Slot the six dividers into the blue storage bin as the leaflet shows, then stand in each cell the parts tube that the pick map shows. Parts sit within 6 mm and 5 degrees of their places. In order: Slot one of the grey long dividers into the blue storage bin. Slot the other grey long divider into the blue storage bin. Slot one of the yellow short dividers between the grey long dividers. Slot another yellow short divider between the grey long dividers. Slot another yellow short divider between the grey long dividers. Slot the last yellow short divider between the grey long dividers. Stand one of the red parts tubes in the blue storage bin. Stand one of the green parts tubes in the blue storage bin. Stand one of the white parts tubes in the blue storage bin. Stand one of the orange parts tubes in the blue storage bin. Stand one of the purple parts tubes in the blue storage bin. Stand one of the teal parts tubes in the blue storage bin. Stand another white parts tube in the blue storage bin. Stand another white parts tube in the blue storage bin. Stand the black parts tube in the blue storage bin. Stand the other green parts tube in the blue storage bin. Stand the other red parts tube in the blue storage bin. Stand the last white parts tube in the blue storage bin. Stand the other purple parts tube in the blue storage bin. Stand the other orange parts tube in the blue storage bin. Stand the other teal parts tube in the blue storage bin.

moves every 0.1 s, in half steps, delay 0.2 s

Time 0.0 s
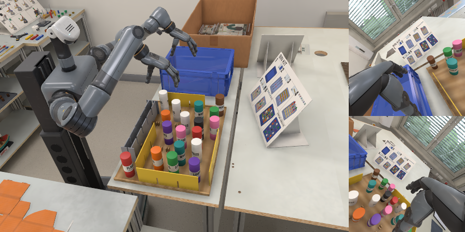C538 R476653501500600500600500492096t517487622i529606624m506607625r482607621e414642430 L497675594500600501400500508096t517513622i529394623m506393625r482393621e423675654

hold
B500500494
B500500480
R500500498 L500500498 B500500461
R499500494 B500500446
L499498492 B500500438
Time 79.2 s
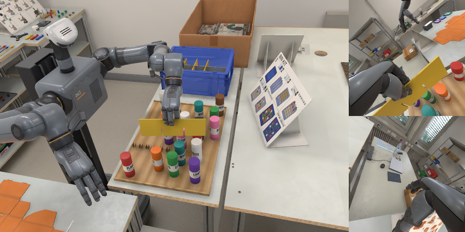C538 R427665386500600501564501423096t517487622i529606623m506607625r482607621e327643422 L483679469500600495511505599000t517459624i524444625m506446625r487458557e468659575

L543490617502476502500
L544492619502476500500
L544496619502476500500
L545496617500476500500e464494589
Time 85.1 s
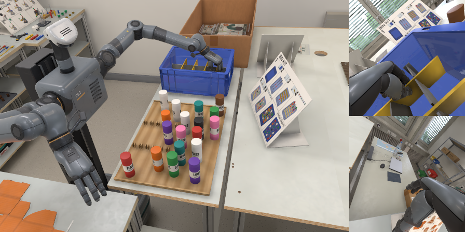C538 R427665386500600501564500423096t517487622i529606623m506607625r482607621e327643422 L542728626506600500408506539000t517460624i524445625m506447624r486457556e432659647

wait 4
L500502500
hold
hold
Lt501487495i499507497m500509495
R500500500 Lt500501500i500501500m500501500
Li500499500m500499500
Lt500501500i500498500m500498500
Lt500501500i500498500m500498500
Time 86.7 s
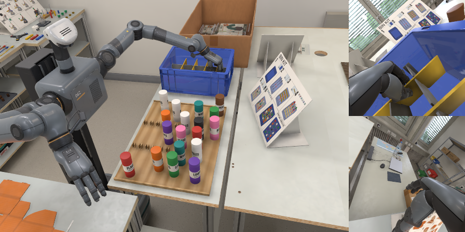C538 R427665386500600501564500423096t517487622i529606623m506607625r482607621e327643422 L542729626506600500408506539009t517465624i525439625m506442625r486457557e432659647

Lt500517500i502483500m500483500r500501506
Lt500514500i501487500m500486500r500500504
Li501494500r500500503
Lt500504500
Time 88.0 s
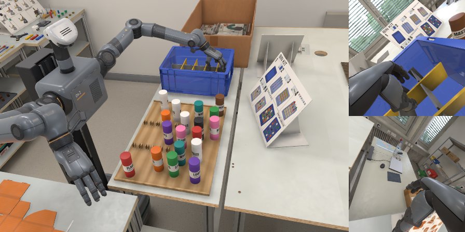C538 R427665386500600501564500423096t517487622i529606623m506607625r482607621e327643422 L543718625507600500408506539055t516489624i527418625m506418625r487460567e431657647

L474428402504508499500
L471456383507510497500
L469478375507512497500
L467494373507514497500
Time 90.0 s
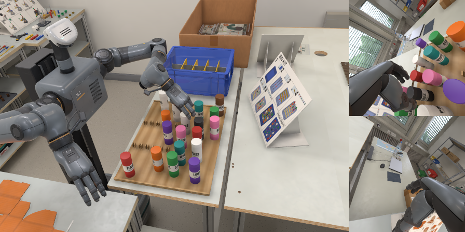C538 R427665386500600501564500423096t517487622i529606623m506607625r482607621e327644422 L491703502535592515444508583055t516489624i527418625m506418625r487460567e466672605

L401510412506522487500e515498403
L395510417504522489500e507500400
L390512422504520489500e499504398
L389510426504520487500e491498397
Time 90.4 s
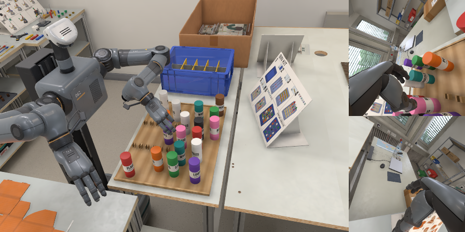C538 R427665386500600501564501423096t517487622i529606623m506607625r482607621e327643422 L473705485545588512457509590055t516489624i527418625m506418625r487460567e469673589

L388512432504518489500e483496396
L387510436502516490500e475492396
L396508444501514492500
L412506456501512494500
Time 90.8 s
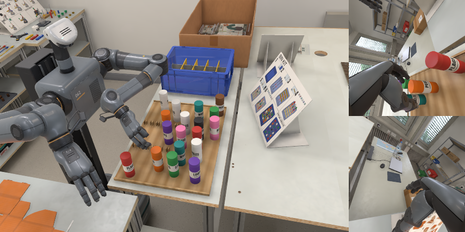C538 R427665386500600501564501423096t517487622i529606623m506607625r482607621e327643422 L448707469554584508471510595055t516489624i527418625m506418625r487460567e467672567

L438506471501508496500
L462504483
L481502491
L492500497500502500500
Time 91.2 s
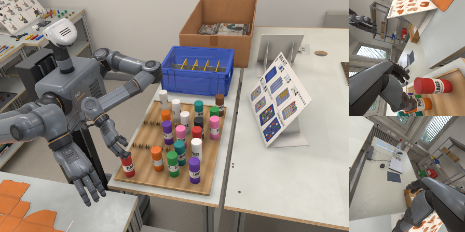C538 R426665386500600501564500423096t517487622i529606623m506607625r482607621e327644422 L431708460558581504478510597055t516489624i527418625m506418625r487460567e460672548

hold
L500500500
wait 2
L500518500
L500538500498500500500
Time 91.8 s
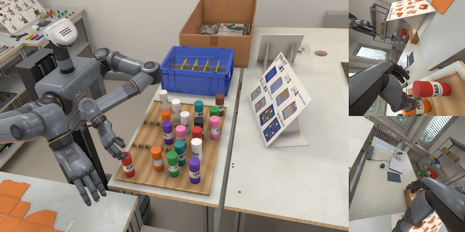C538 R427665386500600501564500423096t517487622i529606623m506607625r482607621e327644422 L430708459558581504479510597055t516489624i527418625m506418625r487460567e460672547

L500544498
L502540500
L502524500
L500508500
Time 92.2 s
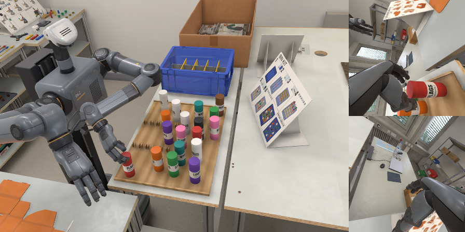C538 R427665386500600501564500423096t517487622i529606623m506607625r482607621e327644422 L430716459558581503479511597055t516489624i527418625m506418625r487460567e460675548

hold
hold
Lt500497500i500503500m500503500
Lt500495500i500505500m500505500
Lm500505500
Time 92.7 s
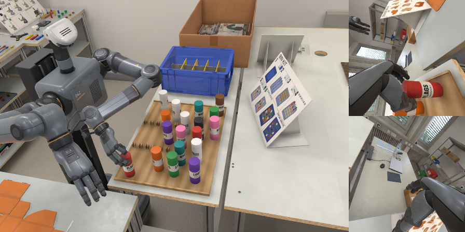C538 R427665386500600501564500423096t517487622i529606623m506607625r482607621e327644422 L430718459558581503479511597054t516489624i527419625m506418625r487460567e460676548

Lt500496500i500505500m500506500
Lt500496500i500505500m500506500
Lt500496500i499506500m500506500
Lt500501500i499506500m500501500
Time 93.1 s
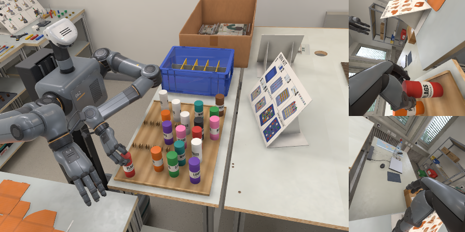C538 R427665386500600501564500423096t517487622i529606623m506607625r482607621e327644422 L430718459558581503479511597042t517484624i526425625m506425625r487460567e460676548

Lt501496499i500502499m500503499
Lt501487498i500504499m500506498r500500498
Lt502479496i500507498m500509497r500500497
L500496502t501479496i499509498m500510497r500500497
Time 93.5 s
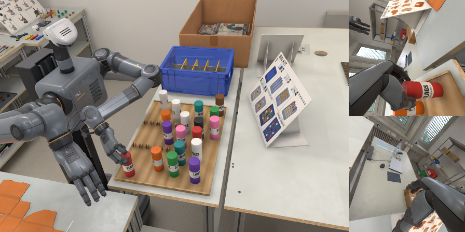C538 R427665386500600501564500423096t517487622i529606623m506607625r482607621e327644422 L430718459558581503479511597039t517483624i526428625m506427625r487460566e460676548

L500476502t501479496i499511498m500511497r500500497e500484498
L500450500r500500497e502474500
L502418500r500500497e502464498
L507396505t502479496r500500497
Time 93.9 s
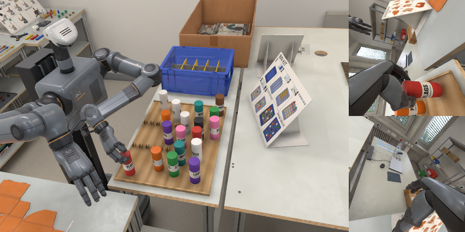C538 R427665386500600501564500423096t517487622i529606623m506607625r482607621e327643422 L430713459558581503479511597037t516482624i526428625m506428625r487460562e460673548

L525390519
L547396532r500499497
L569412546
L584428555502498502500
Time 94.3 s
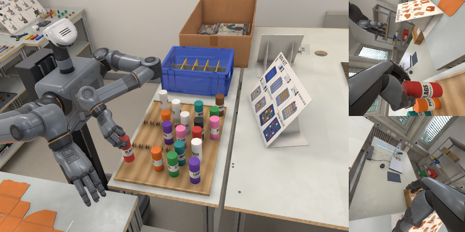C538 R426665386500600501564500423096t517487622i529606623m506607625r482607621e327644422 L434693462559581503479511597037t516482624i526428625m506428625r487460559e461667550

L591444560r500499499
L597452563e522496595
L596462567e515496600
L598470570
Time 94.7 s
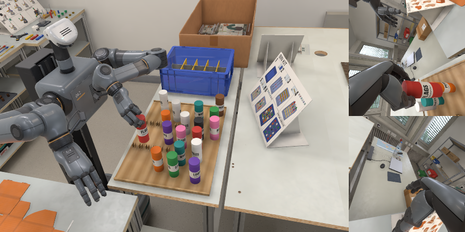C538 R427665386500600501564500423096t517487622i529606623m506607625r482607621e327643422 L456677475558581504479510597037t516482624i526428625m506428625r487458557e468664571

L597476573500498500500
L596478577
L594482581
L589486582
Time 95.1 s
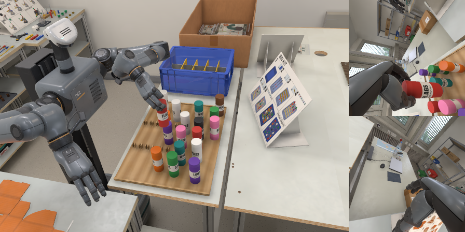C538 R427665386500600501564500423096t517487622i529606623m506607625r482607621e327643422 L477672491558581505478510597037t516482624i526428625m506428625r487458557e469665593

L587488586500498500500
L586488590
L583490593500498500500e463496583
L579490597
